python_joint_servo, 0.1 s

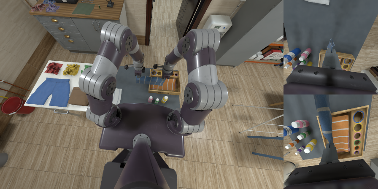R joints -8 24 36 96 0 24 98, 420 -137 1025, 0 0 -100, 100 1 0, 2. L joints -19 29 29 95 -1 26 -70, 425 69 1027, 0 1 -100, 100 0 0, 2. Torso joints 863. Base. Camera -1 5 1713, 36 3 -93, 9 -100 0
right.servo_j([-0.145, 0.410, 0.635, 1.668, -0.001, 0.426, 1.710])
right.gripper.move(0.002)
left.servo_j([-0.324, 0.508, 0.512, 1.665, -0.024, 0.454, -1.227])
left.gripper.move(0.002)
torso.move(0.863)
base.move(0.000, 0.000, 0.000)

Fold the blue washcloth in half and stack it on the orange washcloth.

right.servo_j([-0.040, 0.373, 0.653, 1.718, 0.000, 0.405, 1.603])
right.gripper.move(0.001)
left.servo_j([-0.429, 0.511, 0.508, 1.658, -0.008, 0.462, -1.137])
left.gripper.move(0.001)
